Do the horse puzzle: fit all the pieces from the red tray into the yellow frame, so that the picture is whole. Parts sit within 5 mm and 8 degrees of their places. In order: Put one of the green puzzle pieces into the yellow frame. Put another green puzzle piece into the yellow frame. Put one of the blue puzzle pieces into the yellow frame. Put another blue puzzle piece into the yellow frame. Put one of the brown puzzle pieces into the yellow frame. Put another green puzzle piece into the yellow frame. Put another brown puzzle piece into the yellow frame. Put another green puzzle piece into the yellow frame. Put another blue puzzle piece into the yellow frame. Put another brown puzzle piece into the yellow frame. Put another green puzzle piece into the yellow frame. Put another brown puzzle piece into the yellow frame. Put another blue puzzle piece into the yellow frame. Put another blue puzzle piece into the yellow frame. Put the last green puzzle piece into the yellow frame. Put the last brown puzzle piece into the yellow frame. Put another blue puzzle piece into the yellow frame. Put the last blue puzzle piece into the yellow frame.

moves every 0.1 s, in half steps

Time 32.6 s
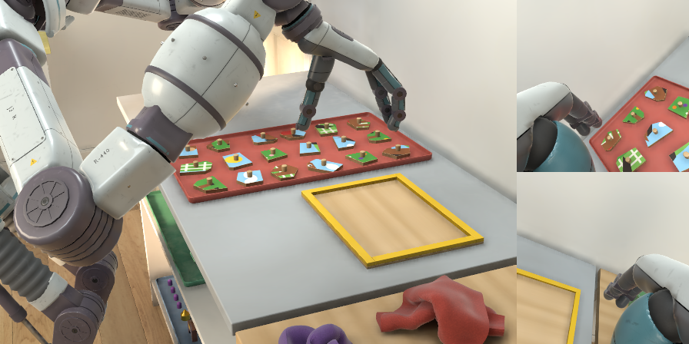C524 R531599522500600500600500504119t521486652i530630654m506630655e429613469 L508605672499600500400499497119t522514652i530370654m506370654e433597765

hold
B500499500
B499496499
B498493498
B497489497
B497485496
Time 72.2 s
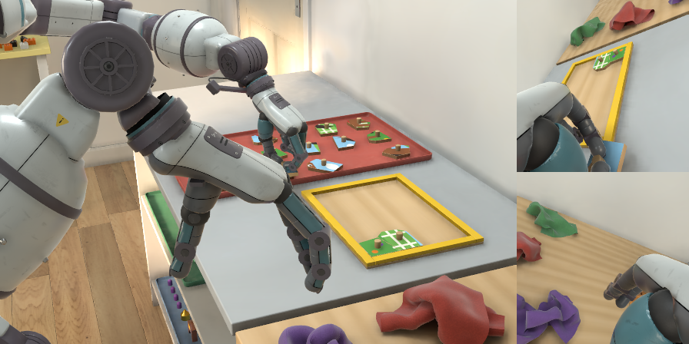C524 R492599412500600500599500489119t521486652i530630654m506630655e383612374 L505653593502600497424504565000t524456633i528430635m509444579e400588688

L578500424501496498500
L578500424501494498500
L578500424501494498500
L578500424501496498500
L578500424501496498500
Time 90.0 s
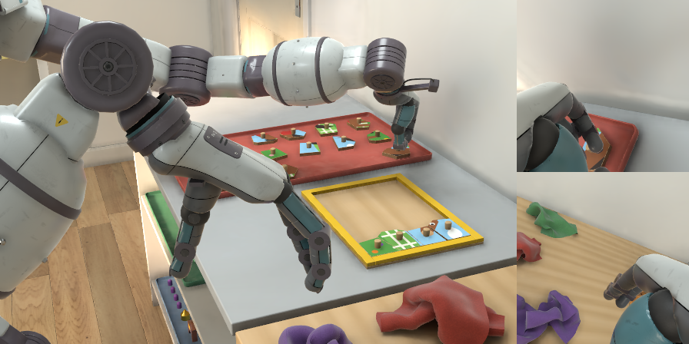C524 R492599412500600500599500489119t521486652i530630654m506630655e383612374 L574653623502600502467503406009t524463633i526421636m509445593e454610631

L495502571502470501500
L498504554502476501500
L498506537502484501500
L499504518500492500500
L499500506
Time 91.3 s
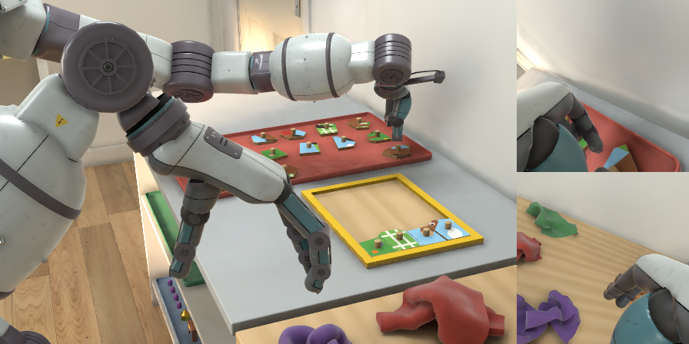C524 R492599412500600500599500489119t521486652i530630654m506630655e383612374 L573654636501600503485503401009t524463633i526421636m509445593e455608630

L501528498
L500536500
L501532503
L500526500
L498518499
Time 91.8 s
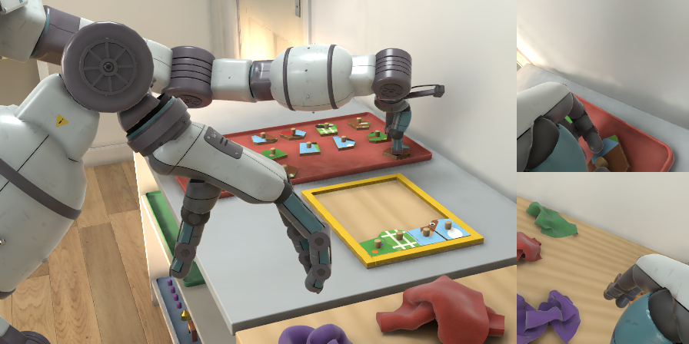C524 R492599412500600500599500489119t521486652i530630654m506630655e383612374 L573662636500600503485503401009t524463633i526421636m509445593e455610629

L498510499
L500504500
Li500499500
hold
Lt500499500i500501500
Lt500496500i500504500
hold
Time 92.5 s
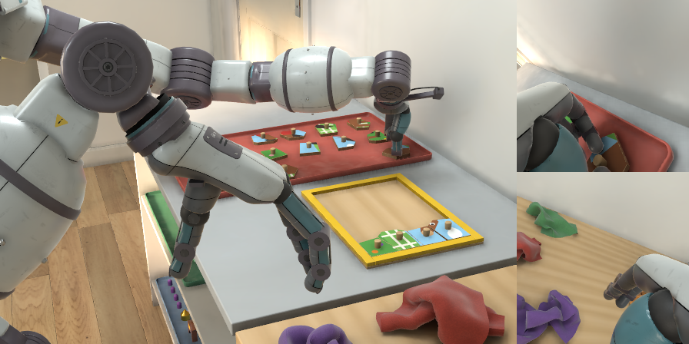C524 R492599412500600500599500489119t521486652i530630654m506630655e383612374 L573662636501600503485503401008t524462633i526422635m509445593e455611628

L500502500500498500500t500496500i500504500
Lt500497500i500504500
Lt500502501i500504501
Lt500503500i500504500
Li500504500
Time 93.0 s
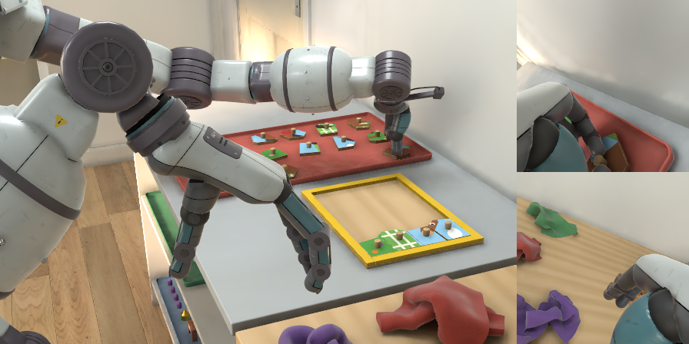C524 R492599412500600500599500489119t521486652i530630654m506630655e383612374 L573662636501600503486503401003t524460633i527428635m509445593e455611628

L501502498t500499500i500500501
L501496498t501495499i501502499m500500499
L501488498t501491497i501505497m500501496
L500476500t501490496i501508495
L500468500i501508496m500500496e503484511
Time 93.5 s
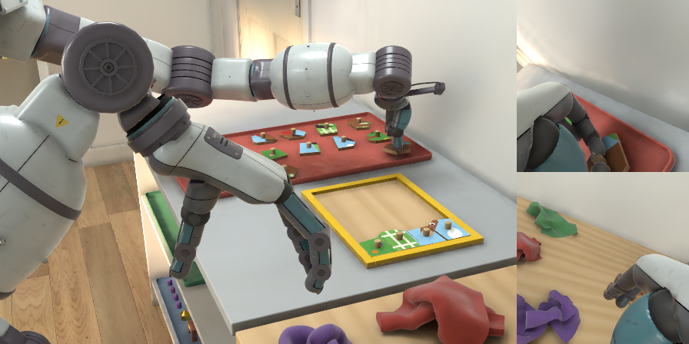C524 R492599412500600500599500489119t521486652i530630654m506630655e383612374 L573659636501600503486503401000t524457632i527430634m509446589e455610629

L500466496t501491497i501509496m500500496
L500468491m500500496
L499480493m500500496
L499492497i502508496m500500496
hold
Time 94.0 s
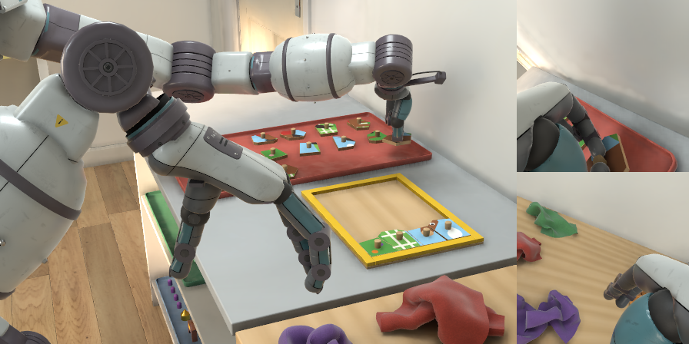C524 R492599412500600500599500489119t521486652i530630654m506630655e383612374 L573653634501600503486503401000t523457633i527430635m509446583e456608630

Lm500500496
L501500498500502500500
L499498490500510500500
L497494480500520500500m500498498
L498494471500530500500
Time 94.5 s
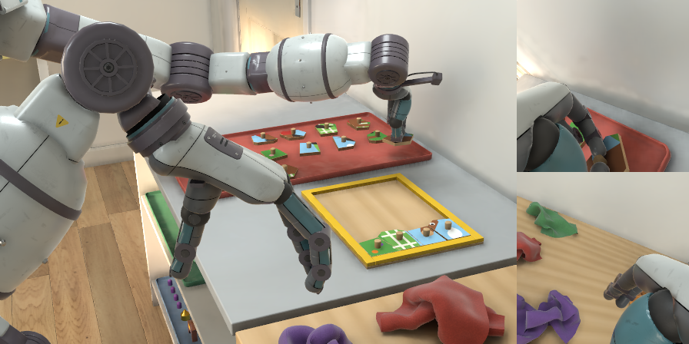C524 R492599412500600500599500489119t521486652i530630654m506630655e383612374 L573652631501600503476503403000t523457633i528430635m509445579e454609632

L499496465500536500500
L497500464500538500500
L497500464498538499500
L495502463497538501500
L496500466498536499500e479502530
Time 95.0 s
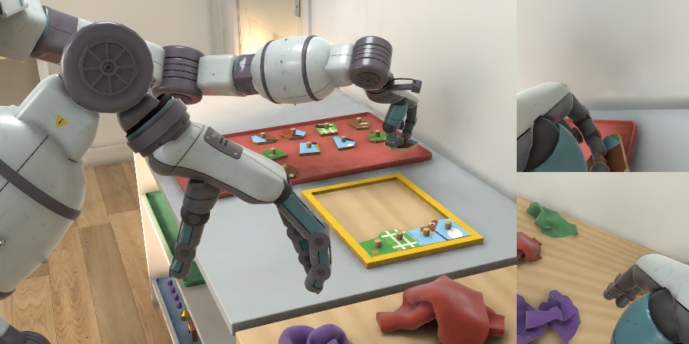C524 R492599412500600500599500489119t521486652i530630654m506630655e383612374 L572652622501600503446503416000t523457633i528430635m509444578e449612638

L497498464498536499500
L497500464498538499500
L498500462497538501500
L497500464497538501500
L497500464498538499500
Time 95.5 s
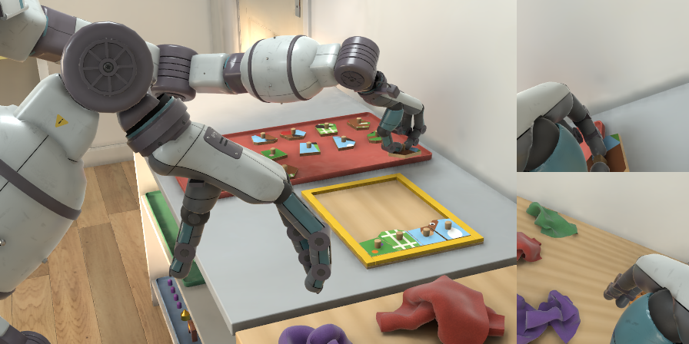C524 R492599412500600500599500489119t521486652i530630654m506630655e383612374 L571652611502600502419503442000t523457633i528430635m509444578e444612644

L497502464498538499500t503492496
L497500464498538499500e489496519
L497500464498538499500e489492519
L496500466498536499500
L497498464496538500500
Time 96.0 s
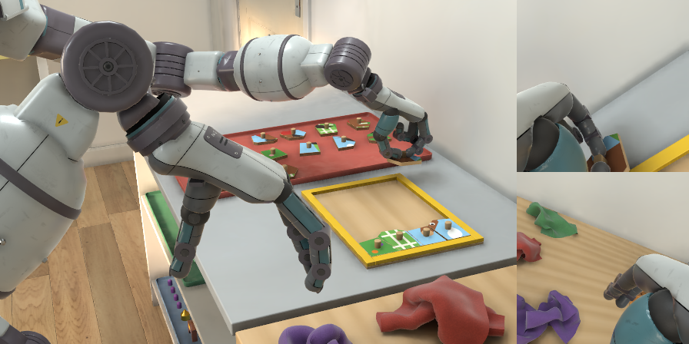C524 R492599412500600500599500489119t521486652i530630654m506630655e383612374 L570652601503600501404503474000t524457632i528430635m509444578e441611649

L497500464497538501500
L499500465498538499500
L497500464498538499500
L497500464497536501500
L499500465497536501500
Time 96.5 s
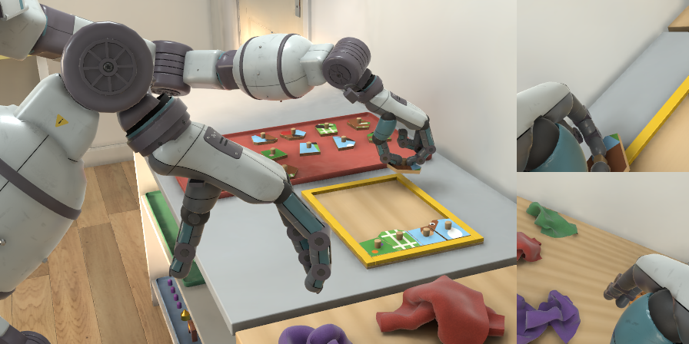C524 R492599412500600500599500489119t521486652i530630654m506630655e383612374 L569652591503600499400503509000t524457632i528430635m509444578e441611650

L499500465498538499500
L497500464498538499500
L497500464498538499500
L497500464497538501500
L497500464497536501500e515492490
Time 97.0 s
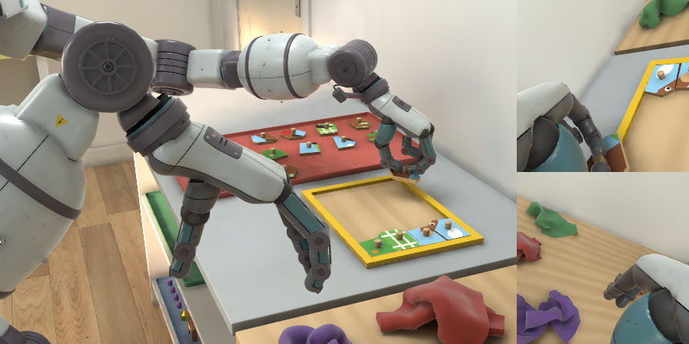C524 R492599412500600500599500489119t521486652i530630654m506630655e383612374 L568652581503600498410503543000t524457632i528430635m509444578e443610648

L498500462498536499500
L498500462498538499500
L498500462497538501500
L497500464499538502500
L497500464500538500500
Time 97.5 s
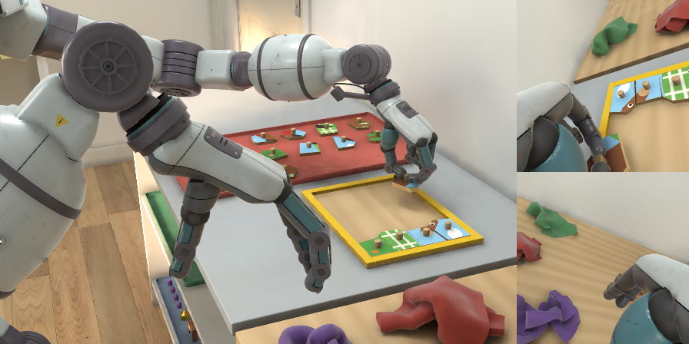C524 R492599412500600500599500489119t521486652i530630654m506630655e383613374 L567652571502600496431504572000t524457632i528430635m509444578e448609642

L497500464500536500500
L496500461498536499500
L498500462498538499500
L497500464500538500500
L497500464500536500500
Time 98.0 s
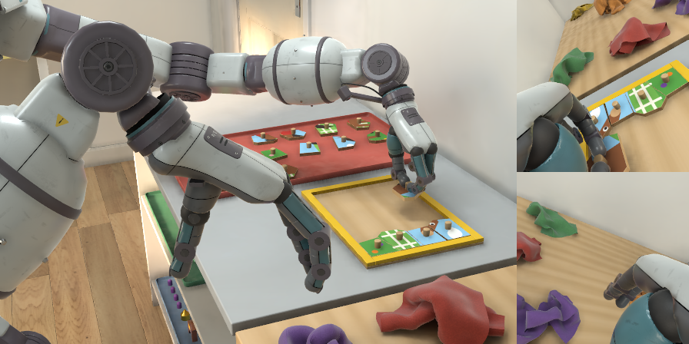C524 R492599412500600500599500489119t521486652i530630654m506630655e383613374 L566652561502600495460506592000t524457632i528430635m509444578e454608632

L498500462500536500500
L498500462500538500500
L498502462500538500500
L495504463500536500500
L495510463502536501500
